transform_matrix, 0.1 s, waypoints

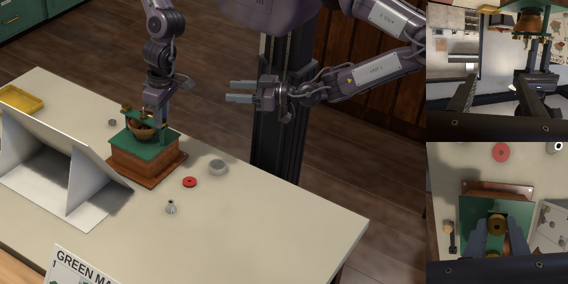R 461 -16 178, 0 0 -100, 96 29 0, 25. L 283 81 229, 48 -87 -12, 88 48 0, 53. Base. Camera 1402 938 1200, -60 -49 -63, -65 76 3
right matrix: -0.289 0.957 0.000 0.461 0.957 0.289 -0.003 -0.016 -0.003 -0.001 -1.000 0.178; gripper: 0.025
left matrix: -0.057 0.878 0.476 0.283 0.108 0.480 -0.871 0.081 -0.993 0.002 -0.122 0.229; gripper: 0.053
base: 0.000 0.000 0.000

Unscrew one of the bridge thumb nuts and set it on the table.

right matrix: -0.835 0.551 0.002 0.460 0.551 0.835 -0.003 -0.015 -0.003 -0.001 -1.000 0.177; gripper: 0.016
left matrix: -0.052 0.877 0.477 0.283 0.107 0.480 -0.871 0.081 -0.993 0.006 -0.119 0.229
